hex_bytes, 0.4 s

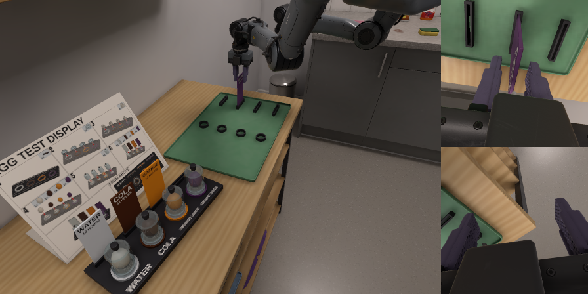R 254 528 1273, 0 100 0, 81 0 58, 94. L 64 544 1146, 0 100 -1, -91 0 42, 31. Base. Camera 680, -3 63 78, 100 4 0

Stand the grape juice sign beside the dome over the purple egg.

8008008008008008000008027FD91C7F27F87E3FEA800800800
